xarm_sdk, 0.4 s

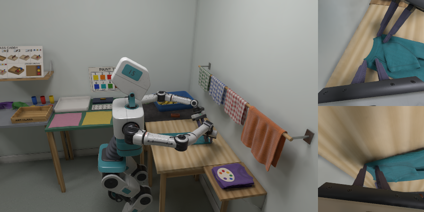R 666 -53 20, 31 45 -84, -83 56 0, 32. L 678 74 21, 25 -49 -84, -90 -44 -1, 32. Base. Camera -9 -1401 1024, 17 88 -44, 98 -18 2
right.set_servo_cartesian([665.8, -52.7, 20.1, 179.9, 33.1, -124.2])
right.set_gripper_position(215)
left.set_servo_cartesian([677.7, 73.7, 20.8, -179.6, -33.3, -64.1])
left.set_gripper_position(215)
base.move(0.0, 0.0, 0.0)

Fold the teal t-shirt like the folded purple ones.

right.set_servo_cartesian([664.7, -51.3, 18.2, 179.9, 33.1, -124.2])
right.set_gripper_position(166)
left.set_servo_cartesian([676.0, 72.8, 19.1, -179.8, -32.8, -64.0])
left.set_gripper_position(165)
base.move(-0.1, 0.0, 0.0)
